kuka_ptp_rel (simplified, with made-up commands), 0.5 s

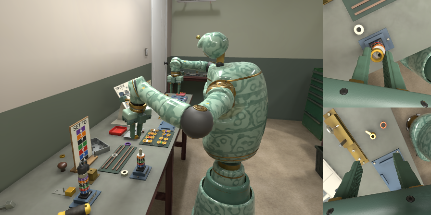R joints 135 82 -114 120 -121 119 -78, 395 -399 199, 0 0 -100, -97 26 0, 50. L joints 91 82 -70 124 128 -106 38, 421 352 187, 15 -13 -98, -60 -80 1, 21. Torso joints 265. Base. Camera 119 1103 558, 23 -92 -30, -97 -25 0

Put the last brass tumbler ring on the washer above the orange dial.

R: PTP_REL {A1 -0.03, A2 0.19, A3 -0.07, A4 -0.18, A5 -0.05, A6 -0.07, A7 -0.31}
L: PTP_REL {A1 0.13, A2 -0.25, A3 0.01, A4 0.12, A5 0.06, A6 -0.26, A7 0.48}
L: GRIP(0.0)
SET_base({forward 0.6, left -7.4, turn_left 0.82})
